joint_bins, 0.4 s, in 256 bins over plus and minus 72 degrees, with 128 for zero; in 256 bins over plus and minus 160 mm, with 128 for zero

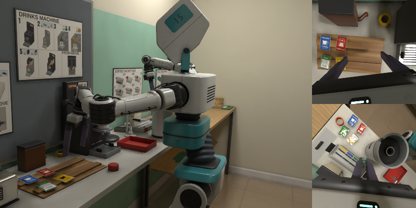R joints 122 59 -113 70 -73 114 -20, 434 -465 253, -25 1 -97, -49 86 13, 14. L joints 75 66 -73 111 -102 88 -129, 464 332 98, 17 2 -98, 13 -99 0, 128. Torso joints 355. Base. Camera -340 1287 508, 39 -91 -16, -92 -40 4

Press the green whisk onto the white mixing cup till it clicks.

130 107 131 119 137 121 99 0 128 128 128 128 128 128 128 255 128 128 128 128
